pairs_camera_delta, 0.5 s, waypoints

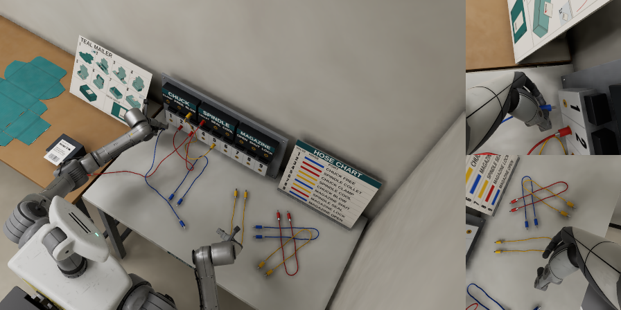R -30 307 1690, -38 -37 85, 62 58 53, 11, tips 16 31 122, 18 70 123, 7 47 80, -11 43 71. L -313 -123 2010, 77 16 62, 63 -8 -77, 2, tips 17 -37 123, 19 -62 124, 7 -49 67, -11 -46 60. Base. Camera 1715, 8 -54 -84

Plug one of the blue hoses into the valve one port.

R: position x=+0 y=+0 z=+0 grip=-1 thumb thumb_x=+0 thumb_y=+0 thumb_z=+0 index index_x=+0 index_y=+0 index_z=+0 middle middle_x=+0 middle_y=+0 middle_z=+0 ring ring_x=+0 ring_y=+0 ring_z=-1 | L: position x=+5 y=-9 z=+5 rotation rx=-2.8 ry=-4.0 rz=-2.7 grip=-2 thumb thumb_x=+1 thumb_y=-15 thumb_z=-6 index index_x=+3 index_y=+15 index_z=-8 middle middle_x=+0 middle_y=+1 middle_z=+1 ring ring_x=-1 ring_y=+0 ring_z=+0 | base forward=+0 left=+0 turn_left=+0.0
